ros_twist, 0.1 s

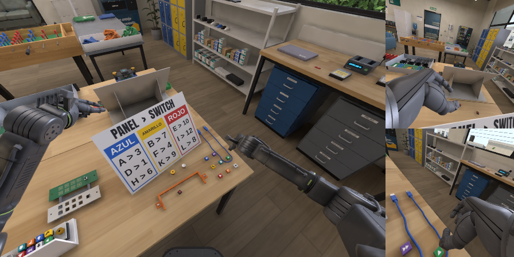R 573 -192 75, 21 33 -92, 84 -54 -1, 15, tips 14 20 90, 14 58 91, 5 36 62, -8 33 55, -18 33 50. L 532 320 349, 60 -51 -62, -64 -76 0, 12, tips 13 -22 104, 13 -57 105, 6 -37 62, -8 -34 55, -18 -33 50. Base. Head 0 48. Camera 132 1 688, 67 0 -75, 0 -100 0

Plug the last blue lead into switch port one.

right_twist: {linear: {x: 0.003, y: 0.002, z: -0.074}, angular: {x: -0.14, y: 0.14, z: -0.05}}
right_gripper: {position: 0.015}
right_thumb: {thumb_x: 0.007, thumb_y: 0.064, thumb_z: 0.000}
right_index: {index_x: 0.000, index_y: 0.000, index_z: 0.000}
right_middle: {middle_x: 0.000, middle_y: 0.000, middle_z: 0.000}
right_ring: {ring_x: 0.000, ring_y: 0.000, ring_z: 0.000}
right_little: {little_x: 0.000, little_y: 0.000, little_z: 0.000}
left_twist: {linear: {x: 0.000, y: 0.000, z: 0.000}, angular: {x: 0.00, y: 0.00, z: 0.00}}
left_gripper: {position: 0.012}
left_thumb: {thumb_x: 0.000, thumb_y: 0.000, thumb_z: 0.000}
left_index: {index_x: 0.000, index_y: 0.000, index_z: 0.000}
left_middle: {middle_x: 0.000, middle_y: 0.000, middle_z: 0.000}
left_ring: {ring_x: 0.000, ring_y: 0.000, ring_z: 0.000}
left_little: {little_x: 0.000, little_y: 0.000, little_z: 0.000}
cmd_vel: {linear: {x: 0.000, y: 0.000}, angular: {z: 0.00}}
head: {pan: 0.00, tilt: 0.00}
